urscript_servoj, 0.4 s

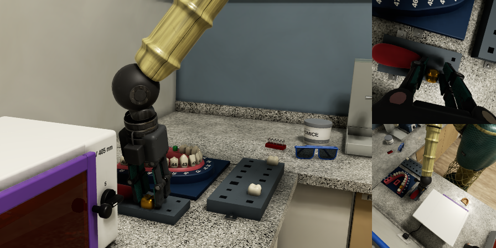R joints 133 -11 28 99 -42 -45 131, 712 47 51, 9 -25 -96, -94 -33 0, 37. Torso joints 666. Base. Camera 117 578 380, 67 -71 -23, -72 -69 2
servoj([2.3299, -0.1868, 0.4850, 1.7359, -0.7289, -0.7856, 2.2797])
rq_move(170)
set_torso([0.666])
set_base([0.000, 0.000, 0.0000])

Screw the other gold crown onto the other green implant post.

servoj([2.3249, -0.1896, 0.4827, 1.7373, -0.7329, -0.7782, 2.2851])
set_base([0.000, 0.000, 0.0003])
